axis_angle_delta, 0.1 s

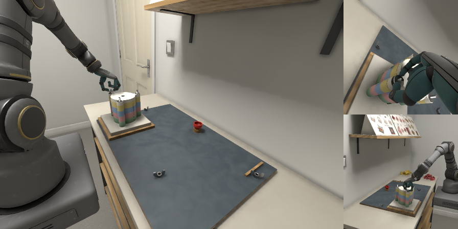R 344 354 166, 0 -1 -100, 94 -34 1, 9, tips 14 23 91, 15 54 92, 6 37 53. Base. Camera 169 -379 409, 53 72 -45, 82 -57 5

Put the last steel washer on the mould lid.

position: 0.0 0.0 -0.6; gripper: 0.0; thumb: 0.0 0.5 -0.3; index: 0.1 -0.6 -0.3; middle: 0.0 0.0 0.0
base: 0.0 0.0 0.0
